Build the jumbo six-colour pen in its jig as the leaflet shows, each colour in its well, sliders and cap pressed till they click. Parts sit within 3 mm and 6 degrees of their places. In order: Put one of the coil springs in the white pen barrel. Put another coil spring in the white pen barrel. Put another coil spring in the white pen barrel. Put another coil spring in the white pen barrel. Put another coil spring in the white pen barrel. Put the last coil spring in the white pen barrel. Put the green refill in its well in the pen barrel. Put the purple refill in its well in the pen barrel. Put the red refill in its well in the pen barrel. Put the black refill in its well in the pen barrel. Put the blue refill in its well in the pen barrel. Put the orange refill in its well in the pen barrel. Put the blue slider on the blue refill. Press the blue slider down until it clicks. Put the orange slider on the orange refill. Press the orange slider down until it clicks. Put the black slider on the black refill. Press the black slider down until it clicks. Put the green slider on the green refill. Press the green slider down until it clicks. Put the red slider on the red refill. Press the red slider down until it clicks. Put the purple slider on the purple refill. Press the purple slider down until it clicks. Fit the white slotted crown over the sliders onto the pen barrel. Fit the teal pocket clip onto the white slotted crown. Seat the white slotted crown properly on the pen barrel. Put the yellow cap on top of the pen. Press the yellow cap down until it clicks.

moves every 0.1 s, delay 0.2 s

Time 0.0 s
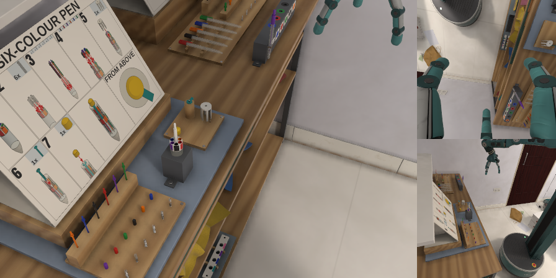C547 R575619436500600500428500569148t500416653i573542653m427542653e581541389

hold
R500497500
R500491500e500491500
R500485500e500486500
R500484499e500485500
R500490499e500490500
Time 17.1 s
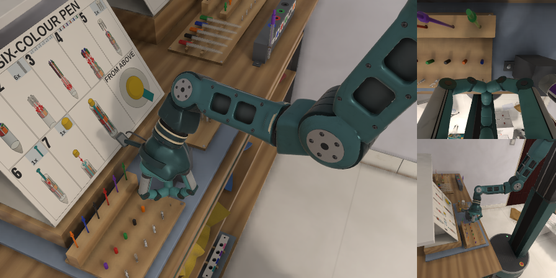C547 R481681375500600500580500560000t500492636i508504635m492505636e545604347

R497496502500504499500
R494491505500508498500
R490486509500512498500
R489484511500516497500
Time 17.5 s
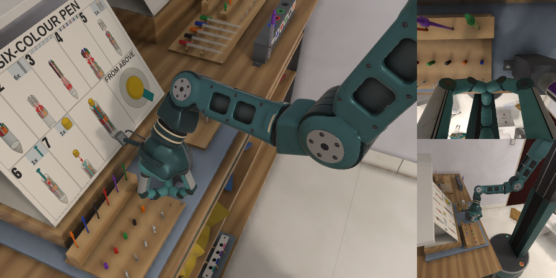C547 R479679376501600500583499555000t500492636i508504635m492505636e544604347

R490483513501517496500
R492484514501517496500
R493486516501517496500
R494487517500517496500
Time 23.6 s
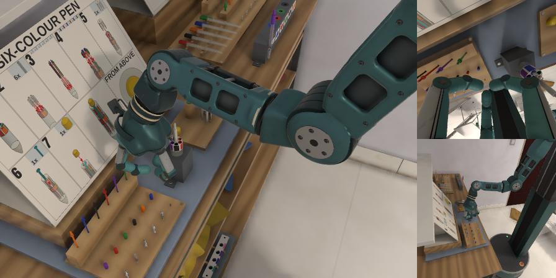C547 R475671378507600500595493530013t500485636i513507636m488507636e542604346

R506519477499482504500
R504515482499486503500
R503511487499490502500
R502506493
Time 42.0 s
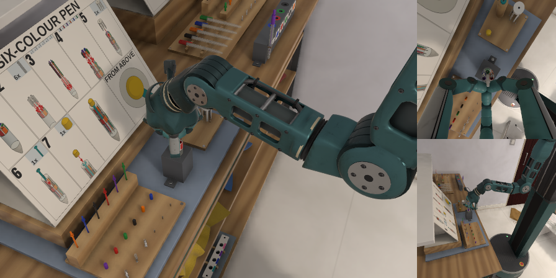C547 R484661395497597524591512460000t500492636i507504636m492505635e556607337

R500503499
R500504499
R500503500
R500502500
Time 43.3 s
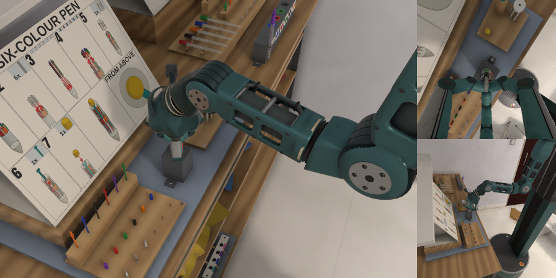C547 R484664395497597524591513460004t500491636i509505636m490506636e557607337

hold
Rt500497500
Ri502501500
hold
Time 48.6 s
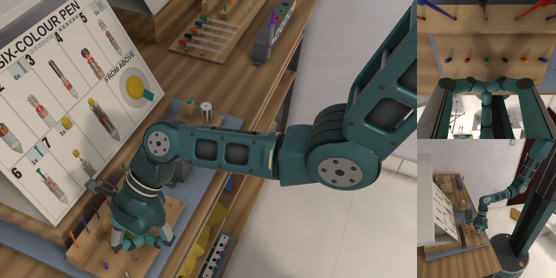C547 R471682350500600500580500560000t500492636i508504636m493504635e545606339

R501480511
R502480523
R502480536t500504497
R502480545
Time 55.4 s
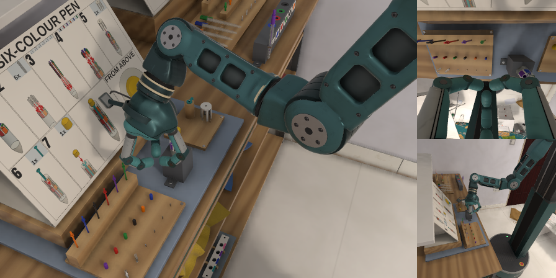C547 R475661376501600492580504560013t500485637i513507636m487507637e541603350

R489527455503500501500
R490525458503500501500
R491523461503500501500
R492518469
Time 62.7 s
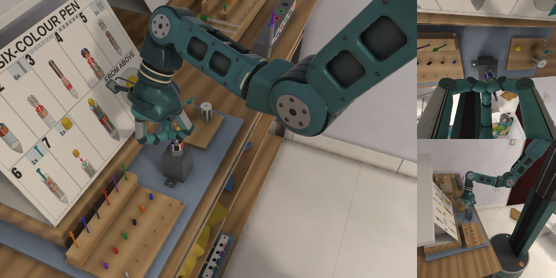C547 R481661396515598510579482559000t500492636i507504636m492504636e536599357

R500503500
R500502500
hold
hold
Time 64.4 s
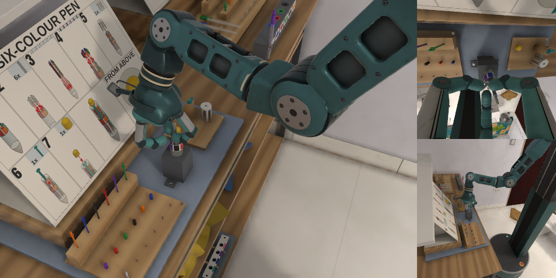C547 R481661395515598510579482559013t500485636i512507636m487507637e536599357

R491510468499500502500
R489514459498500503500
R488516453497500504500
R487517451497500504500
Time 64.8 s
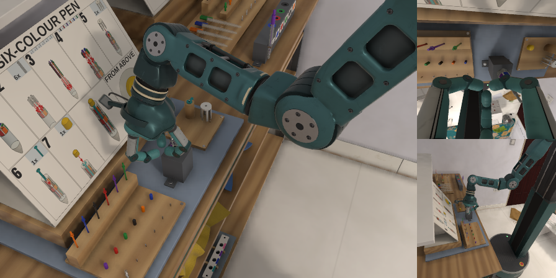C547 R477665383512599509579485559013t500485636i512507636m487507637e538602350

R486517451498500504500
R487517451498500504500
R487517451497500504500
R487517451497501504500
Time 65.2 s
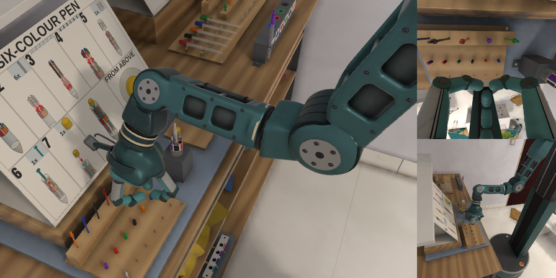C547 R472671364508600506580490560013t500485636i512507636m487507637e540604344

R488517453497501504500
R488515457497500504500
R490511466
R494507477499500502500
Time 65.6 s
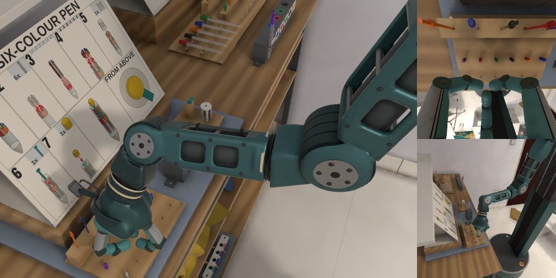C547 R467678343503600502580497559013t500485636i512507636m487507637e542605338

R497504488499500502500
R499502496
hold
hold
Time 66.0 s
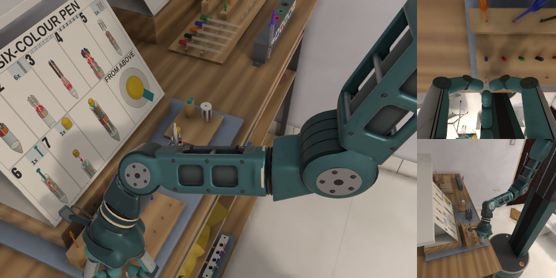C547 R464681334500600500580500560013t500485636i512507636m487507637e541605335

R500502500
R500505500
R500507500
R500506500
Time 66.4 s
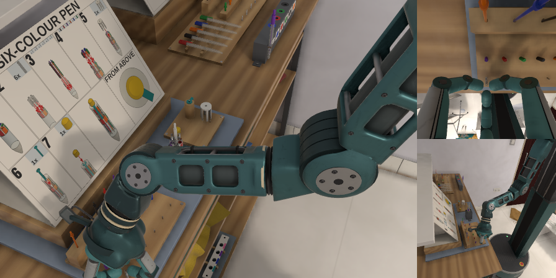C547 R464682334500600500580500560013t500485636i512507636m487507637e541605336

R500504500
hold
hold
Rt500503500i498499500m502499500
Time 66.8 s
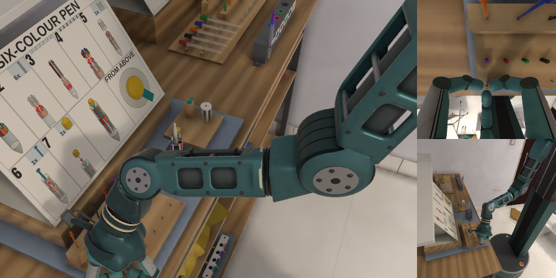C547 R464684334500600500580500560013t500485636i512507636m487507637e540604336

Rt500505500i496498500m504497500
hold
Rt500504500i496497500m504497500
Rt500504501i496497500m505497500
Rt500504501i496497500
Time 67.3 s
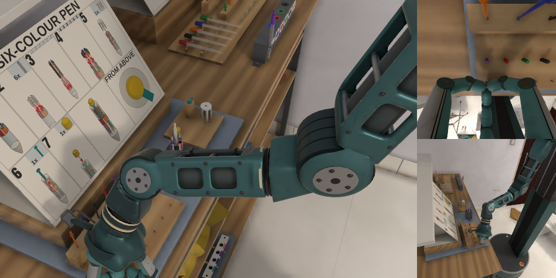C547 R464684334500600500580500560004t500490636i509505637m491505637e540604336

Rt500500499i498499498m502499498
Rt500501497i496498496m504498496
Rt500502496m504497495
Rt500502498
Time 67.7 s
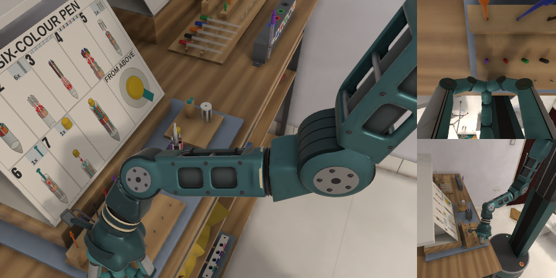C547 R464684334500600500580500560001t500491637i507504637m492504637e540604336

Rm504498497
hold
R500499500
R500495500
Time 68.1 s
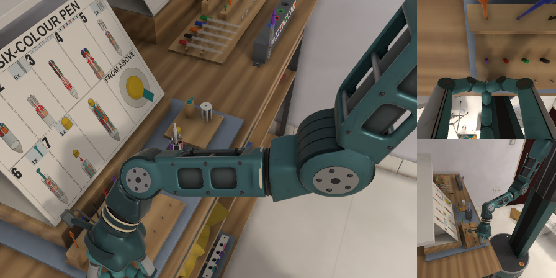C547 R464684334500600500580500560000t500491635i507504636m493504636e540604336

R500490500
R500483500t500503499i496497497m505497496
R500479503
R503480514t500503498i495497496m506496495
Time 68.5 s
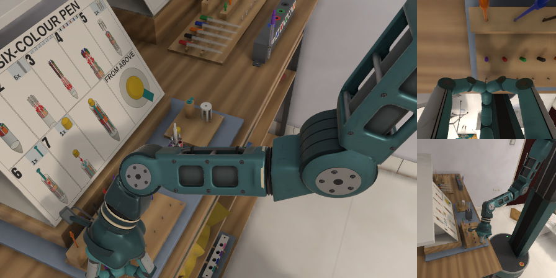C547 R464680334500600500580500560000t500491635i507504636m493504636e542605335

R505483527
R507484540
R508483550
R509484553
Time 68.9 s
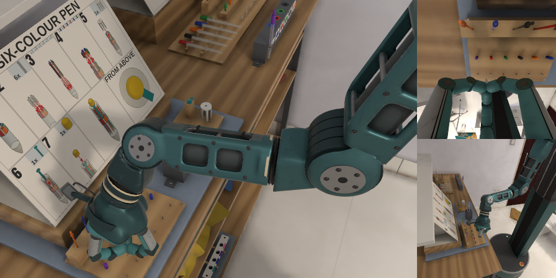C547 R466672345500600500580500560000t500491635i507504636m493504636e544605338

R509485553
R509485553
R508485552
R508486549
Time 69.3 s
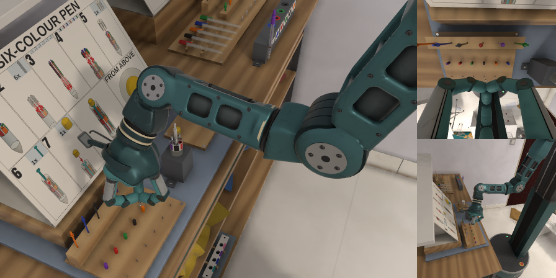C547 R470665368499600500580501560000t500491635i507504636m493504636e541604345

R508488544
R506491533
R503494520
R501497508
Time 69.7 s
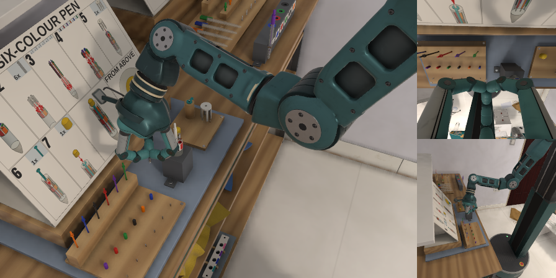C547 R473660386499600500580501560000t500491635i507504636m493504636e537601354

hold
hold
R500500500
R501500500i494496495
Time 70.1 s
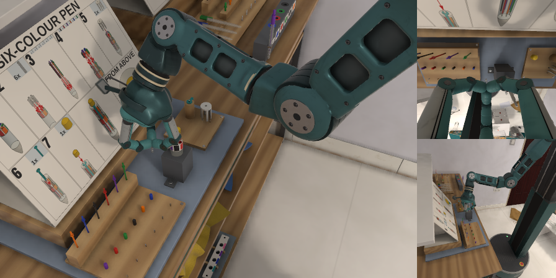C547 R473659388500600500580500560000t500491635i507504636m493504636e537600356

R504497501500500501500
R509493501501500502500
R517487502502500504500
R524484503503500506500
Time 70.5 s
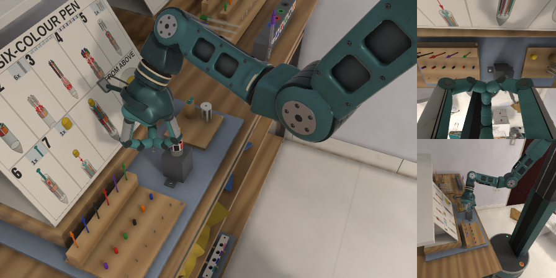C547 R475658389498600501580501560000t500491635i507504636m493504636e539601355

R527488504503500507500
R526495505503500507500
R519505506503500506500
R511512506502499504500
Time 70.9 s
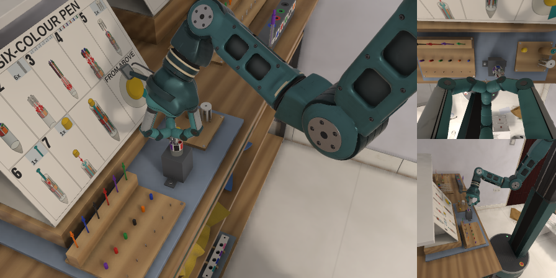C547 R484653391489599504580506560000t500491635i507504636m493504636e546604351

R504514506502499503500
R500511504
R499507502
hold
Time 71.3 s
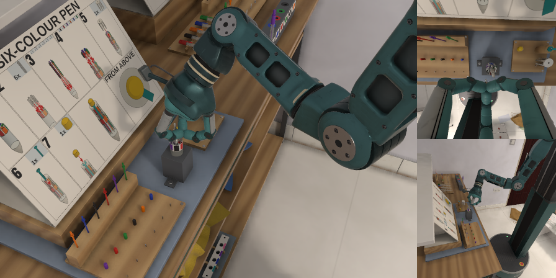C547 R488658393483598507579509561000t500491635i507504636m493504636e552606348

hold
hold
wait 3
R499501503500501501500
R498503506
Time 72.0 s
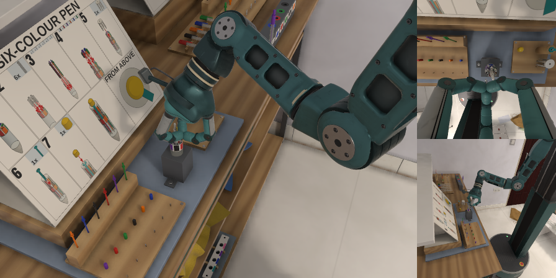C547 R487658394483598508579509561000t500491635i507504636m493504636e552606348

R498503508t500502499
R498503508
R499503505
R501504501
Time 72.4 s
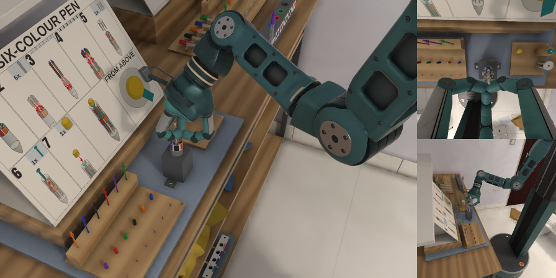C547 R486660396482598508579510560000t500491635i507504636m493504636e550605350

R501503499
R501503499
R501503499
R500504500
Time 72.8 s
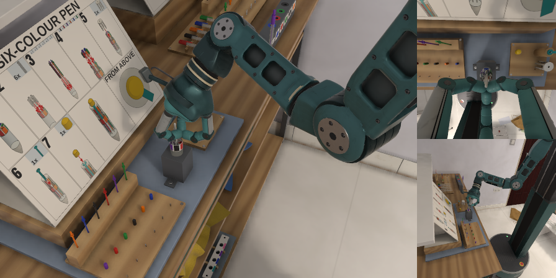C547 R487661397482598508579510560000t500491635i507504636m493504636e550605350

hold
hold
Ri494495494
hold
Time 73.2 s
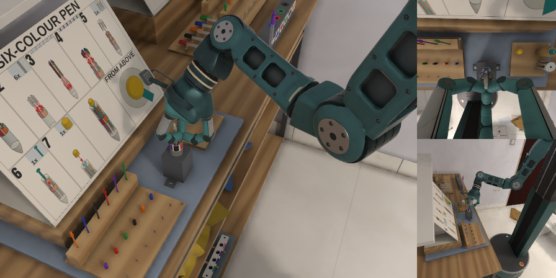C547 R487662397482598508579510560000t500491635i507504636m493504636e550605350

Rt500502500i495497496m504497497
Rt500501500i498499499m501499499
Rt500499500i501500500m499500500
Rt500498500i501501500m499501500
Rt500497500i503502500m497502500
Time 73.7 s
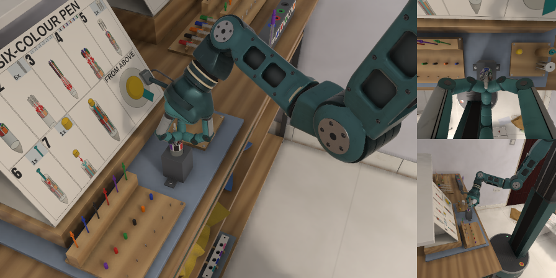C547 R487662397482598508579510560000t500491636i507504636m493504637e550605350

Rt500495500i505503500m495503500
Rt500496501
hold
R501499500
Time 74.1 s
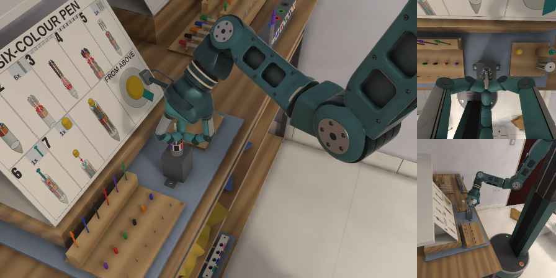C547 R487662397482598508579510560008t500487636i510506636m489506636e550605350

R503496499t500499500
R504492497
R503485493500500498500
R501479490499500497500i501500500
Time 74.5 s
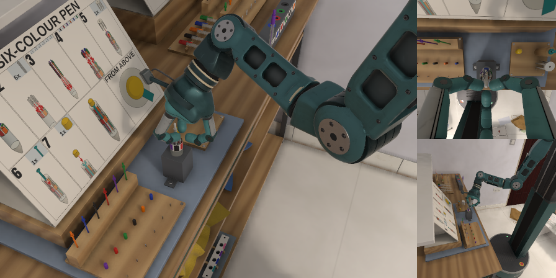C547 R487661396482598508579510560013t500485636i513507636m487507637e551605349

R494480488498500497500
R486486487498500497500
R477496488498500496500
R469507489498500495500
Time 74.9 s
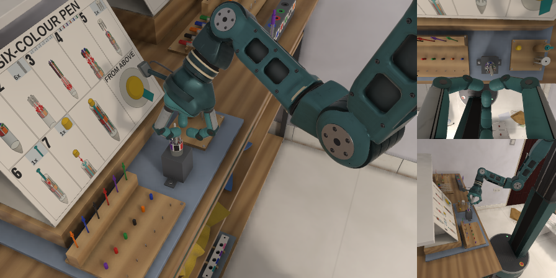C547 R487653392486599506580508560013t500485636i513508636m487507637e550605349

R461516489497500495500
R457521489497500495500
R459521491498500495500
R464519492498500496500
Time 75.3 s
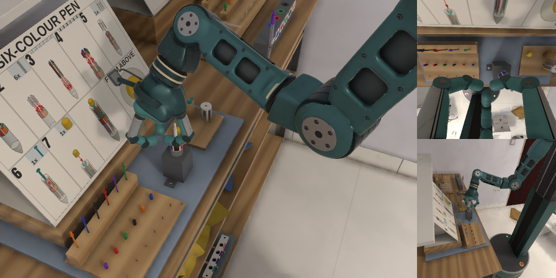C547 R475656387493600503580504560014t500485636i513508636m487507637e542603352

R474513494498500497500
R485508496
R493504498
hold
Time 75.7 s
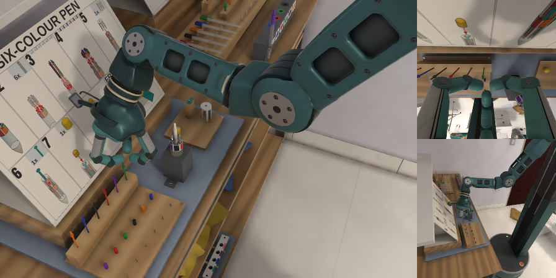C547 R460664383500600500580500560014t500485636i513508636m487507637e528596357

hold
hold
R501504500
R501508500
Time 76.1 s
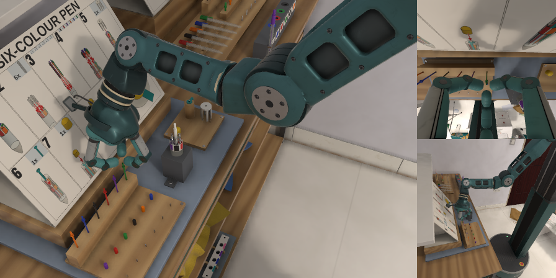C547 R458665383500600500580500560014t500485636i513508636m487507637e526595357

R501510500
R500509501
R500506500
hold
